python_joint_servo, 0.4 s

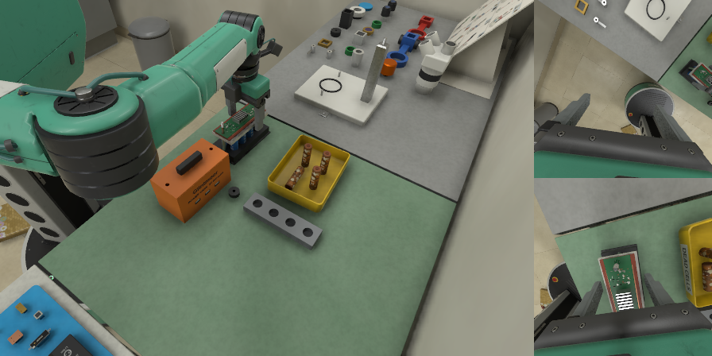R joints 94 8 -99 92 -87 79 20, 533 87 68, 1 3 -100, 90 -44 -1, 72. L joints 120 70 -94 109 109 -110 42, 479 403 304, 0 0 -100, 0 -100 0, 110. Torso joints 527. Camera 686 -494 582, -10 62 -78, 98 19 3
right.servo_j([1.638, 0.133, -1.725, 1.608, -1.519, 1.387, 0.357])
right.gripper.move(0.072)
left.servo_j([2.102, 1.223, -1.639, 1.905, 1.894, -1.912, 0.732])
left.gripper.move(0.110)
torso.move(0.527)

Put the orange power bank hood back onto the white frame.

right.servo_j([1.646, 0.134, -1.718, 1.611, -1.512, 1.395, 0.358])
